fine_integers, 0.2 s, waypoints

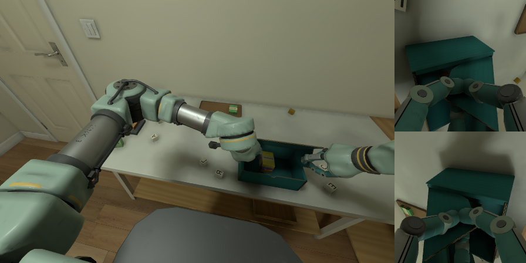R 477 -295 927, 49 27 -83, -77 58 -27, 3, tips 0 -9 146, 9 1 146, -8 8 147. L 478 -89 925, 48 -28 -83, 79 55 27, 2, tips 0 10 145, 5 1 144, -6 -9 145. Base. Camera 105 14 1373, 70 14 -70, 19 -98 0
47658,-29477,92702,-12281,22379,11,327,0,-902,14554,865,91,14576,-797,786,14715,47849,-8919,92530,12618,22208,-41,162,0,988,14475,549,143,14446,-649,-874,14498,0,0,0

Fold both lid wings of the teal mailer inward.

47726,-29493,92582,-12317,22379,27,912,0,-1299,14550,1262,288,14571,-1193,987,14711,47911,-8961,92456,12628,22205,-95,189,0,-172,13809,-1251,733,13265,849,442,13316,0,7,0
